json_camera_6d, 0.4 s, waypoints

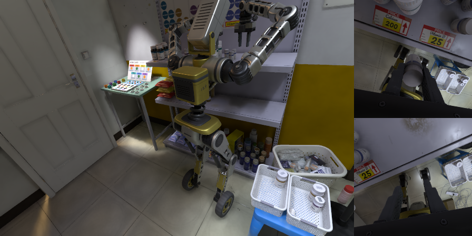R 418 -460 1043, 15 83 54, 69 30 -66, 39. L 256 -487 1150, 15 83 53, 87 15 -48, 30. Base. Camera 1448, -15 -83 -53
{"right": {"position": [0.418, -0.460, 1.043], "rotation": [0.706, -0.472, 0.528, 0.692, 0.301, -0.657], "gripper": 0.039}, "left": {"position": [0.256, -0.487, 1.150], "rotation": [0.477, -0.533, 0.699, 0.866, 0.151, -0.476], "gripper": 0.030}, "base": [0.000, 0.000, 0.000]}

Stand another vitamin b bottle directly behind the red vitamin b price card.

{"right": {"position": [0.442, -0.408, 0.974], "rotation": [0.708, -0.465, 0.531, 0.690, 0.297, -0.660], "gripper": 0.039}, "left": {"position": [0.256, -0.488, 1.150], "rotation": [0.844, -0.390, 0.369, 0.515, 0.397, -0.760], "gripper": 0.000}, "base": [0.000, 0.000, 0.000]}
